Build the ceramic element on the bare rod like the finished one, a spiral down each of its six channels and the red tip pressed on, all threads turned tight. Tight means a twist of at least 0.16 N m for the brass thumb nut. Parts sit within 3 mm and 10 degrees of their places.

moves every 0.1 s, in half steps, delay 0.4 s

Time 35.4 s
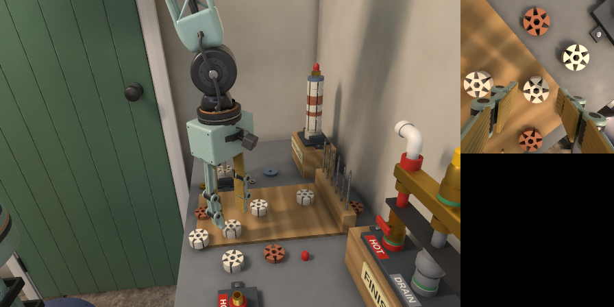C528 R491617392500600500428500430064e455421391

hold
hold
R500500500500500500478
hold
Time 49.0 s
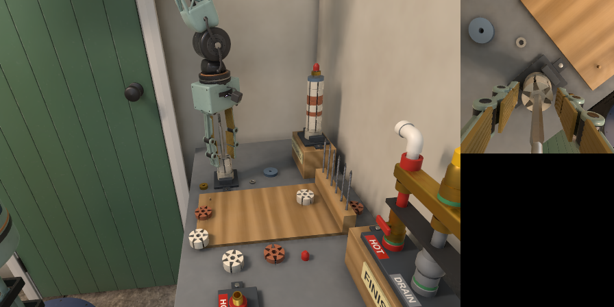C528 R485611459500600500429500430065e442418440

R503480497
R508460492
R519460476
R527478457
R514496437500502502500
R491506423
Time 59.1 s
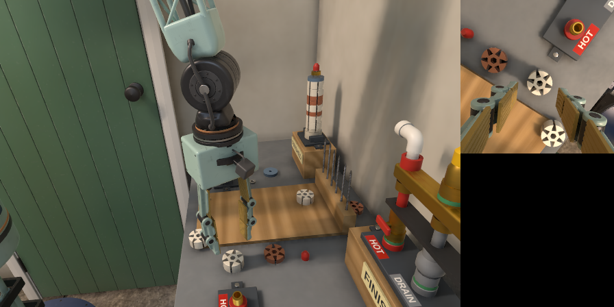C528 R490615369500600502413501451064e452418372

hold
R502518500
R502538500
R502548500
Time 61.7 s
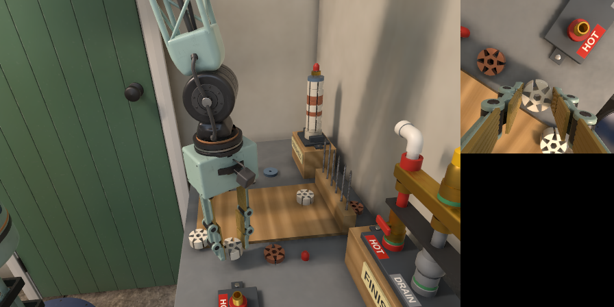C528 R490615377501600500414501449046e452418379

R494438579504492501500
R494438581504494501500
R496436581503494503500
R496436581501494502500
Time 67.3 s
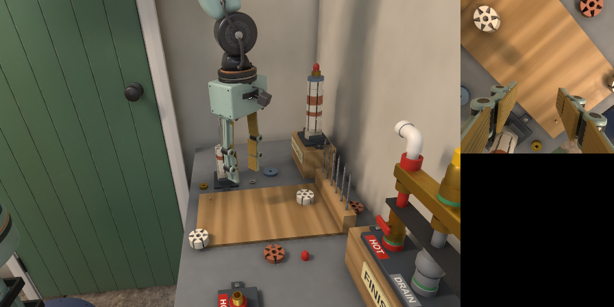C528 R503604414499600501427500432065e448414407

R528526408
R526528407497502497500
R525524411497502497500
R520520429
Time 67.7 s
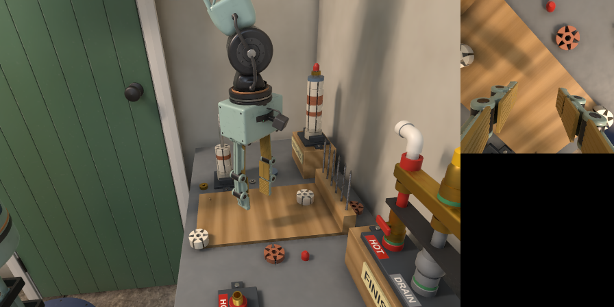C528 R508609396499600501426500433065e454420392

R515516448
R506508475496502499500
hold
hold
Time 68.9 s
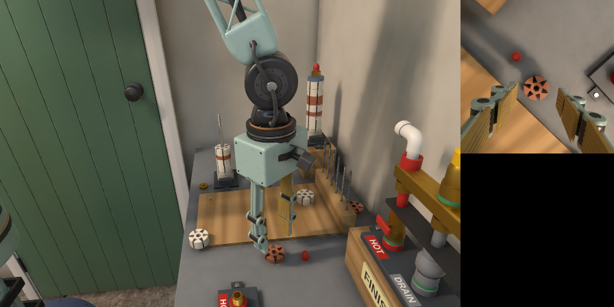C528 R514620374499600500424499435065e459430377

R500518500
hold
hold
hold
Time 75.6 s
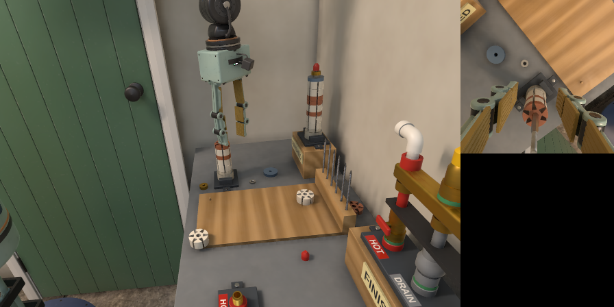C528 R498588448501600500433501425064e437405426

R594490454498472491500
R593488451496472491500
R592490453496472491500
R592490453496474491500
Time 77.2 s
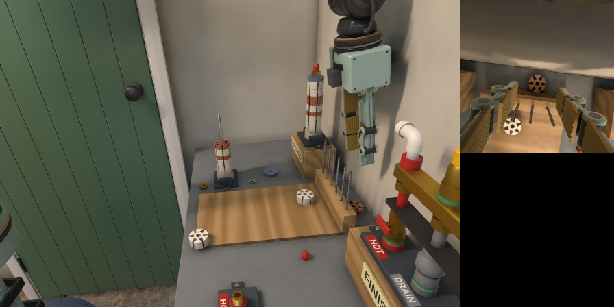C528 R573596410514599501505501400064e466443400

R498532501
hold
hold
hold
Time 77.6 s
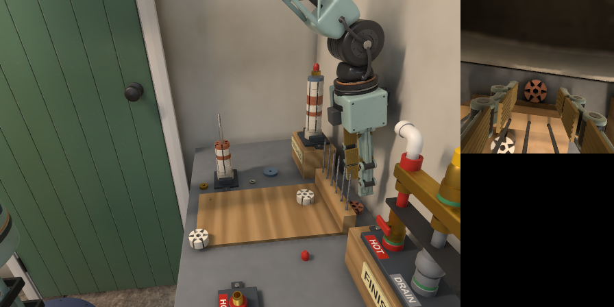C528 R573614409515599501505500400065e470454400

R504518501500500498490
R506536501499500496500
R504548501499500496500
R502544500501500496500
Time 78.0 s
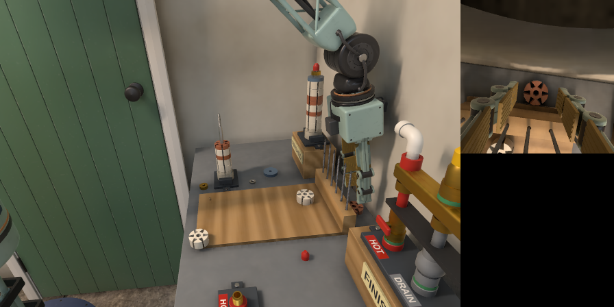C528 R573615409516599501505500400064e470455401

R502532500
R500524500
R500512500
hold
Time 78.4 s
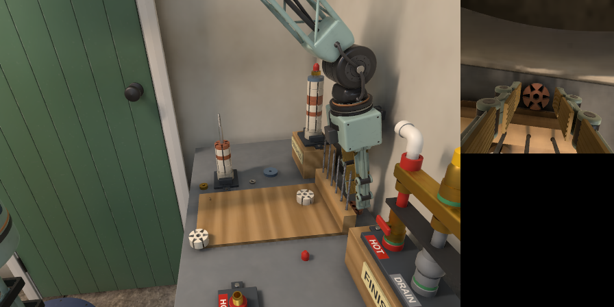C528 R574623410518598501505500400054e472461401

hold
R500498500500500500488
hold
R500500500
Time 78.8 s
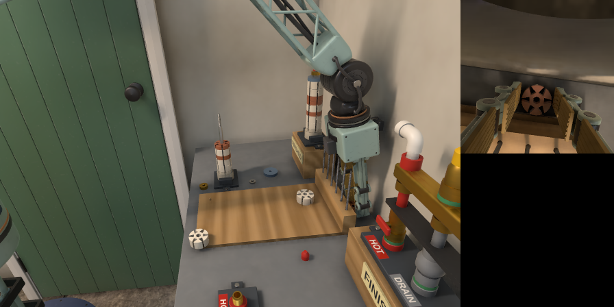C528 R574627410518598501505500400054e473463401

hold
hold
hold
R500472500
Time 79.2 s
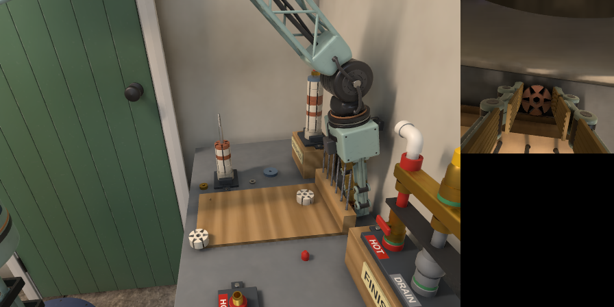C528 R574627410518598501505500400047e473463401

R500440500
R500410500
R500400500
R498392500
R498388501
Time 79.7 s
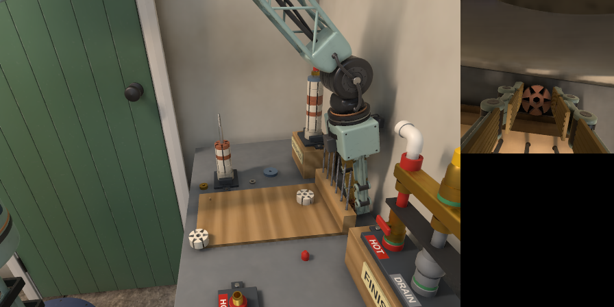C528 R574618410519598501505500400047e471458401

R495392505
R483398510500502502500
R459408523500514502500
R440424534500524502500
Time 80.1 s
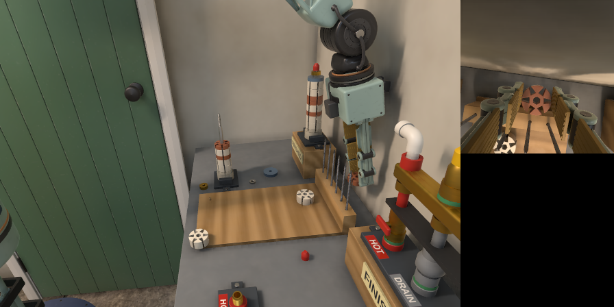C528 R573597410519598501505500400047e465441400

R421448544499530504500
R409468549499534504500
R406480552499536504500
R404480554499536506500
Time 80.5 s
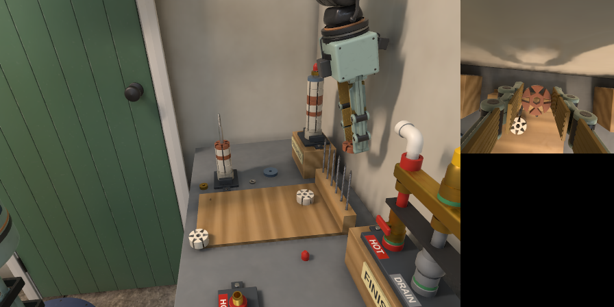C528 R563576415520598499493501400047e455423403

R404482554500534506500
R404482552500534506500
R404482552501534504500
R406484552501534504500
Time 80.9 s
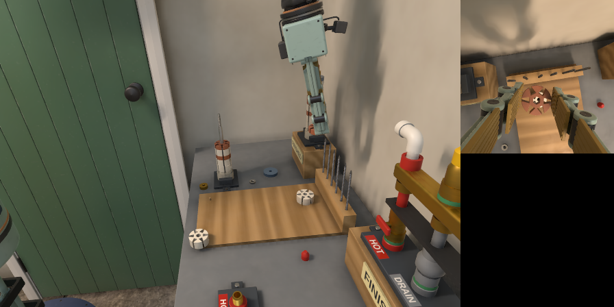C528 R542571427519598494466501406047e443409412

R404484552500536506500
R404484552500536506500
R404484554499534504500
R404490554499534504500
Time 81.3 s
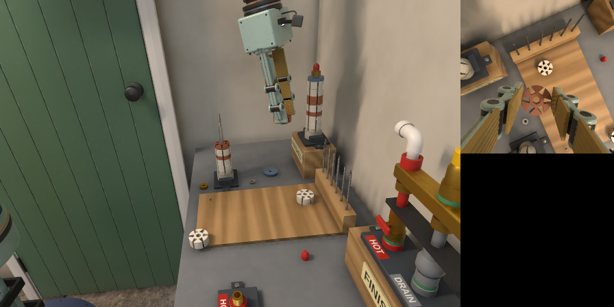C528 R524567436518598490446502416047e432398421

R404498554501536504500
R407504551501534504500
R421508542501528504500
R443510531501520504500
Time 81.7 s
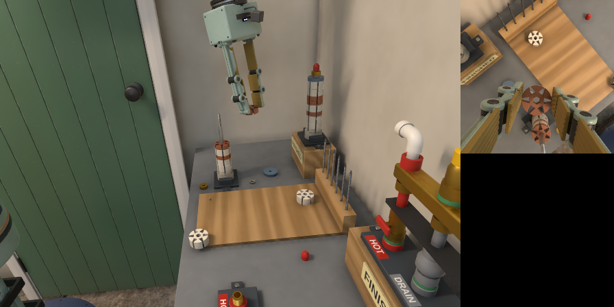C528 R501564449514598486423502436047e421390430

R471508515502512507500
R490504506
R500502500501500502500
hold
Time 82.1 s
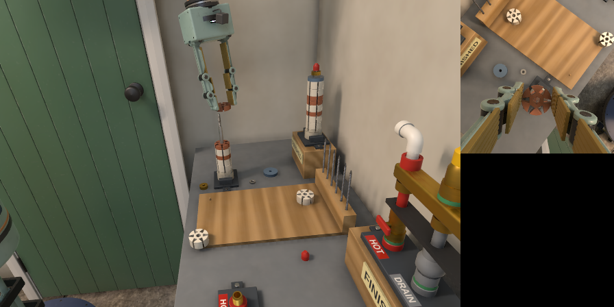C528 R487565457511598484413502450047e414388437

hold
hold
hold
R500500502
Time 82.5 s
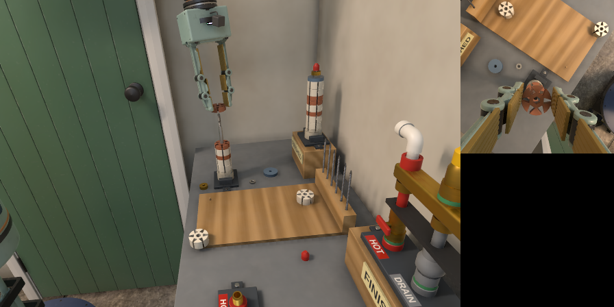C528 R485565457509598484413500452047e414388437

hold
R500500502
hold
hold
R500512500
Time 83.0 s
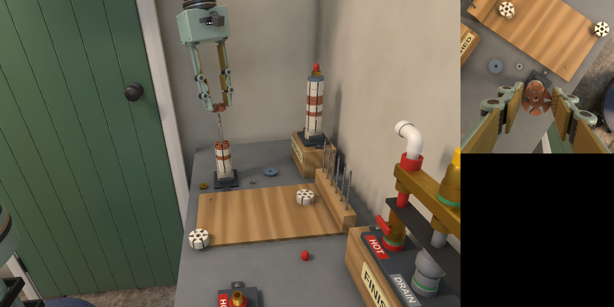C528 R485565458509598484413500451047e414388438

R500522500
R502532500
R500534500
R500540500
R500544500
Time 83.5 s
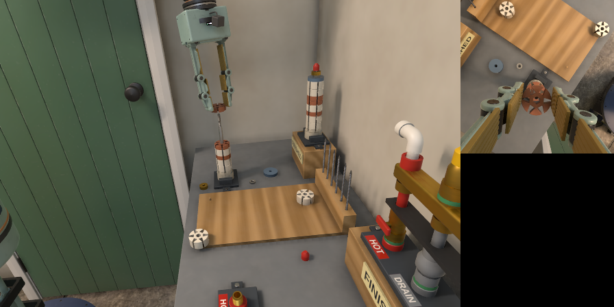C528 R485568458509598484413500452047e416389438

R500540500
R498536500
R498548500
R500562500
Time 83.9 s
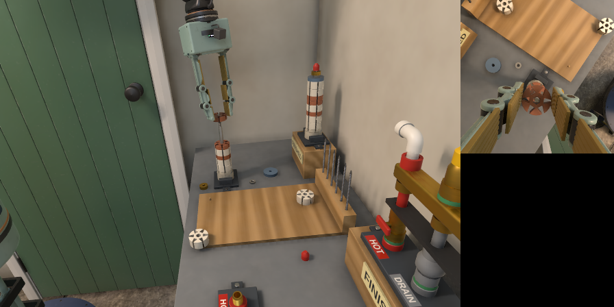C528 R485575458509598484413500452047e421395441

R500556500
R500538500
R498518501
R500506500502500500517
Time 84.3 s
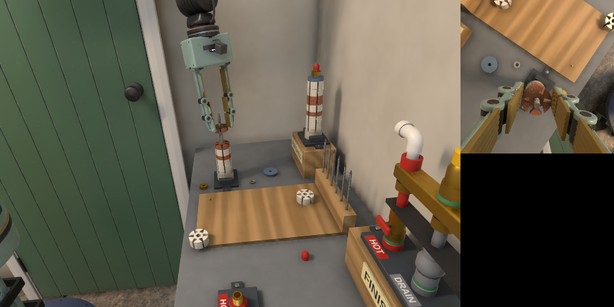C528 R485587457509598484412500452047e426402444

R500500500
R500500500500500500500
hold
hold
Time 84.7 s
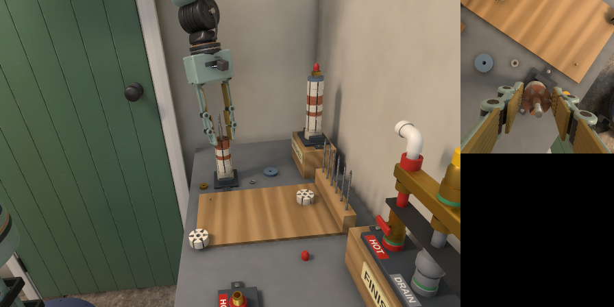C528 R485592458509598484413500452047e429405445

hold
hold
hold
hold
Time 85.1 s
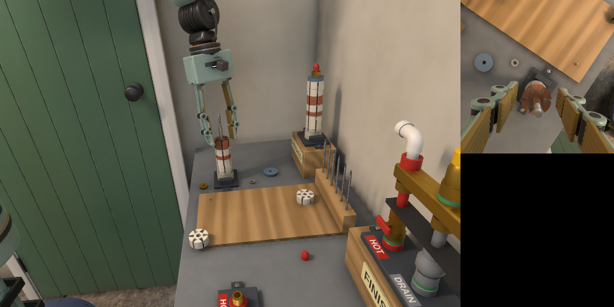C528 R485593458509598484413500452064e429405445

R501480496
R505460489
R515460467
R521480443
R510506422503498503500
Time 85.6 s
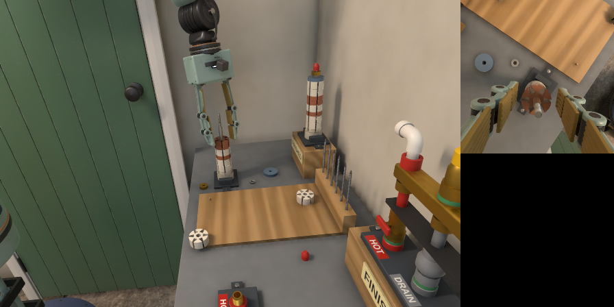C528 R486591457509598484413500452064e428404445

R492522411505496503500
R480534408505494503500
R473538411505494503500
R471538412505494503500
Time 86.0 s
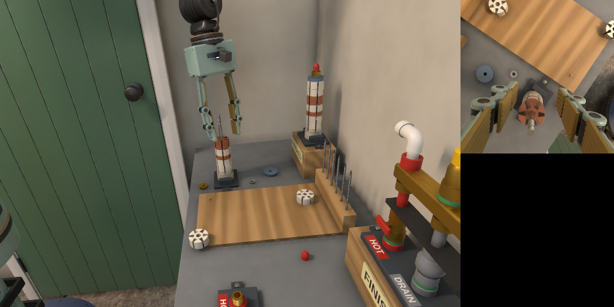C528 R488587443508599486413500450064e428400435

R471540412505494505500
R470538414505494505500
R470538414505494505500
R473538413503494505500
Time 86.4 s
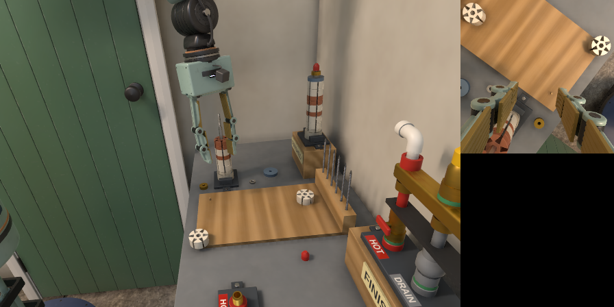C528 R482595424506599492416501446064e435401421

R473540413503496505500
R472538415505496505500
R474534417505494505500
R478528432
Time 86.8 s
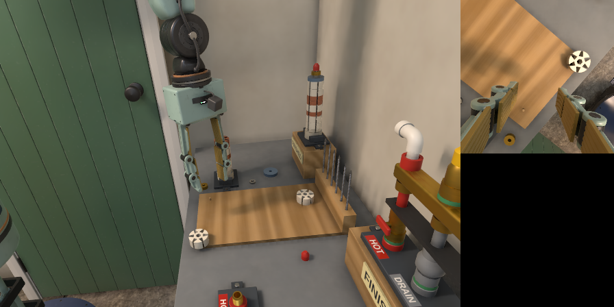C528 R477603407504600496418500443064e442405406

R485518453501496502500
R494510476
hold
hold
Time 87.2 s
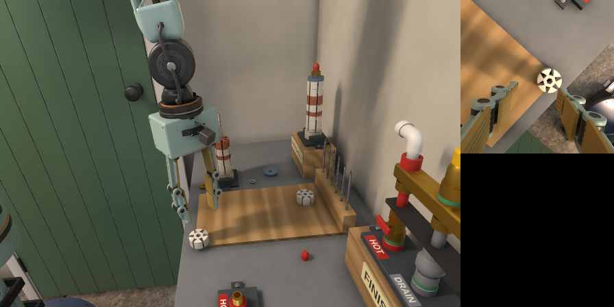C528 R471611389501600500420500440064e447410389

hold
hold
hold
R500518500
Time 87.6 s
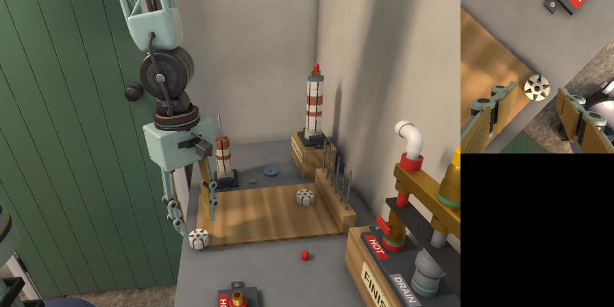C528 R470612386500600500421500439064e448412386

R500538500
R500548500
R498542500
R500534500
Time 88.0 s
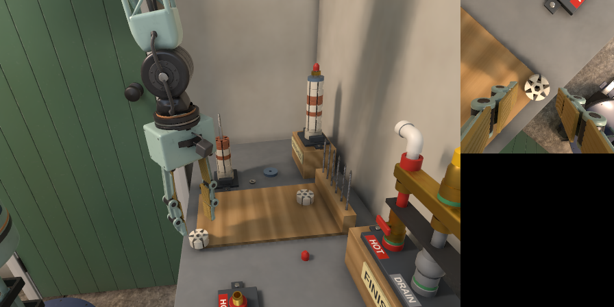C528 R470613386500600500421500439064e449413386

R500524500
R500512500
hold
hold
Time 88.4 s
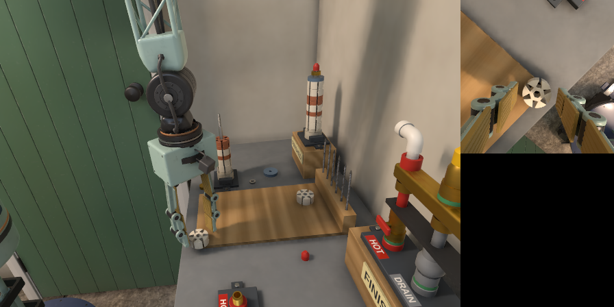C528 R470623386499600500421499439064e455421386

R500500500500500500478
hold
R500500500
hold
hold
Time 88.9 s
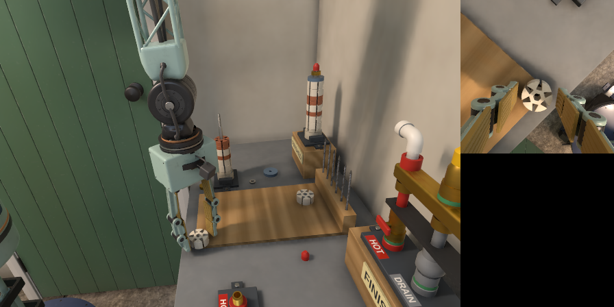C528 R470625386500600500421500439064e456423386

hold
hold
hold
R501474504
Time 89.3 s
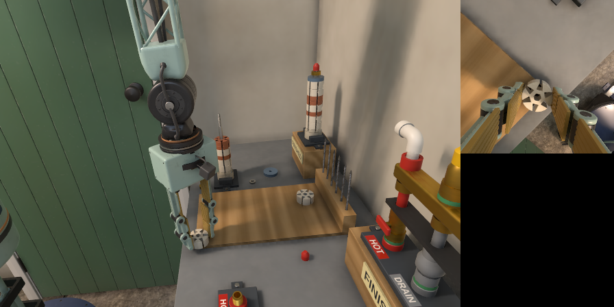C528 R470625386500600500421500439046e456423386

R503448511500502500500
R506430533500506500500
R510430556500512500500
R513428569500514502500
R515428572500514502500
R515430572501514502500
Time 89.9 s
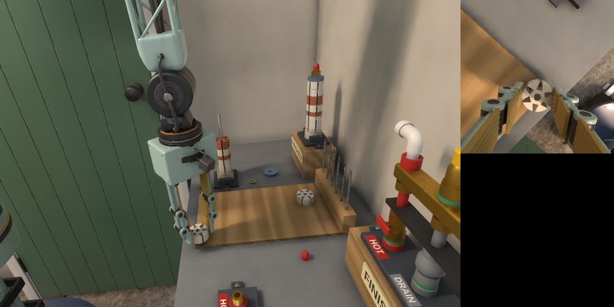C528 R470617388501600500420500440046e450414389

R515430572502514500500
R515428572504514501500
R515428572504514501500
R517428570502514500500
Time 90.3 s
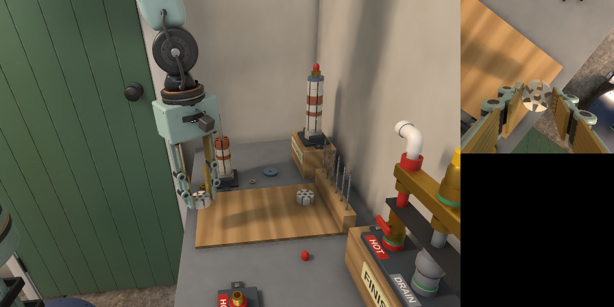C528 R473601403500600499414499449046e439402402

R515430572502516500500
R515430572502514500500
R515430572502514500500
R516436576504516501500
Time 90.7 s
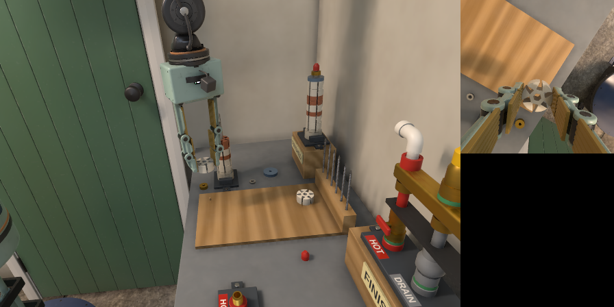C528 R476585418500600499409499459046e428391411

R519448581504516501500
R519470587502514500500
R520490592502514500500
R518506577502512499500
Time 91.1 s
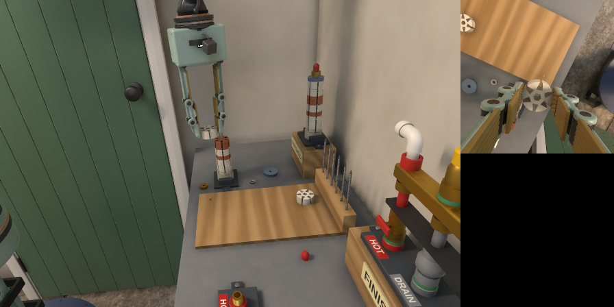C528 R480569434500600499405499470046e418385418

R513512553502508499500
R506510526505504497500
hold
hold
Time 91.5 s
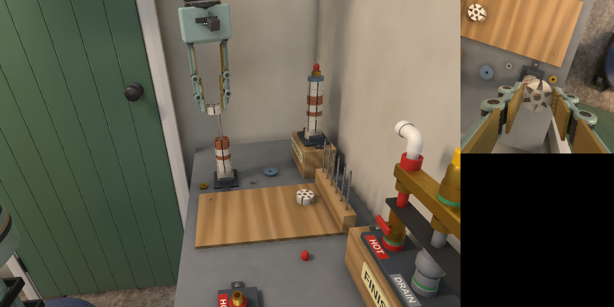C528 R484564454499600498402499481046e417387428

R500500498
hold
hold
R500510500
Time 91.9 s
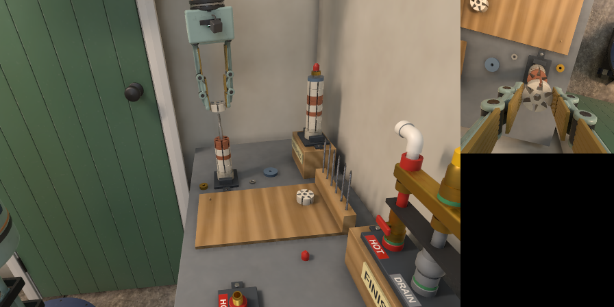C528 R485565459500600500401500484046e418388430

R500520500
R500528498
R500532498
R502538500500500500500
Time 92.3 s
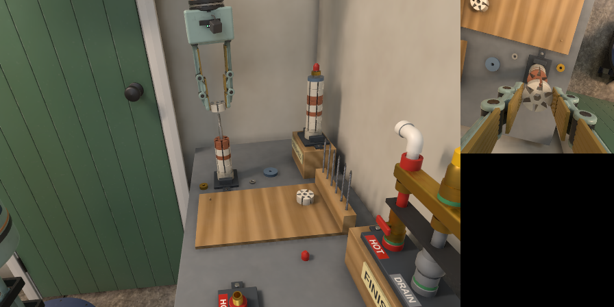C528 R485565459500600500401500484046e418388430

R500542500
R500538500
R500530500
R500536500
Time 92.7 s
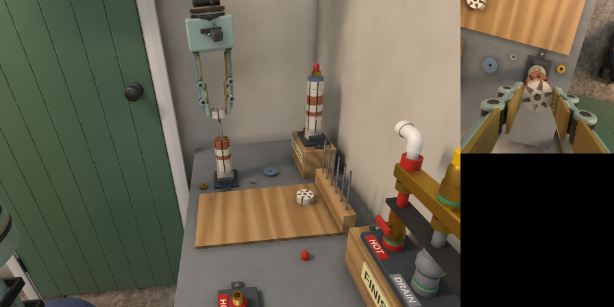C528 R485573458499600500401500484046e422392432

R500548500
R500544500
R500532500
R500514500
